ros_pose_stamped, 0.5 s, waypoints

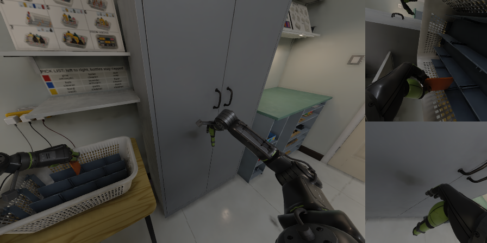R 518 -451 882, 10 -9 -99, 89 -43 13, 96, tips 15 -10 124, 21 99 126, 4 103 125, -13 104 121, -28 103 103. L 713 210 856, 66 -12 -74, 4 99 -12, 0, tips 14 -40 125, 24 -53 125, 6 -54 126, -10 -43 56, -22 -42 51. Base. Head -29 29. Camera 103 -45 1287, 77 -42 -48, -48 -88 0
right_pose: {position: {x: 0.5180, y: -0.4506, z: 0.8822}, orientation: {x: 0.845, y: 0.530, z: 0.018, w: 0.068}}
right_gripper: {position: 0.0960}
right_thumb: {thumb_x: 0.0154, thumb_y: -0.0100, thumb_z: 0.1237}
right_index: {index_x: 0.0208, index_y: 0.0985, index_z: 0.1264}
right_middle: {middle_x: 0.0042, middle_y: 0.1034, middle_z: 0.1255}
right_ring: {ring_x: -0.0125, ring_y: 0.1040, ring_z: 0.1213}
right_little: {little_x: -0.0284, little_y: 0.1026, little_z: 0.1033}
left_pose: {position: {x: 0.7133, y: 0.2101, z: 0.8562}, orientation: {x: -0.004, y: 0.932, z: -0.064, w: 0.356}}
left_gripper: {position: 0.0000}
left_thumb: {thumb_x: 0.0144, thumb_y: -0.0404, thumb_z: 0.1245}
left_index: {index_x: 0.0236, index_y: -0.0527, index_z: 0.1247}
left_middle: {middle_x: 0.0062, middle_y: -0.0535, middle_z: 0.1256}
left_ring: {ring_x: -0.0098, ring_y: -0.0430, ring_z: 0.0560}
left_little: {little_x: -0.0221, little_y: -0.0420, little_z: 0.0505}
base: {forward: 0.0000, left: 0.0000, turn_left: 0.000}
head: {pan: -0.499, tilt: 0.498}

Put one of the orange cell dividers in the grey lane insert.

right_pose: {position: {x: 0.5180, y: -0.4508, z: 0.8820}, orientation: {x: 0.845, y: 0.530, z: 0.019, w: 0.068}}
right_thumb: {thumb_x: 0.0153, thumb_y: -0.0098, thumb_z: 0.1240}
right_index: {index_x: 0.0211, index_y: 0.1037, index_z: 0.1248}
right_middle: {middle_x: 0.0042, middle_y: 0.1038, middle_z: 0.1256}
right_little: {little_x: -0.0277, little_y: 0.1033, little_z: 0.1029}
left_pose: {position: {x: 0.7130, y: 0.2100, z: 0.8434}, orientation: {x: -0.004, y: 0.932, z: -0.064, w: 0.356}}
left_gripper: {position: 0.0003}
left_thumb: {thumb_x: 0.0148, thumb_y: -0.0604, thumb_z: 0.1165}
left_index: {index_x: 0.0215, index_y: -0.0442, index_z: 0.1214}
left_middle: {middle_x: 0.0054, middle_y: -0.0447, middle_z: 0.1211}
left_ring: {ring_x: -0.0099, ring_y: -0.0424, ring_z: 0.0559}
left_little: {little_x: -0.0214, little_y: -0.0412, little_z: 0.0509}
base: {forward: 0.0001, left: -0.0001, turn_left: 0.000}
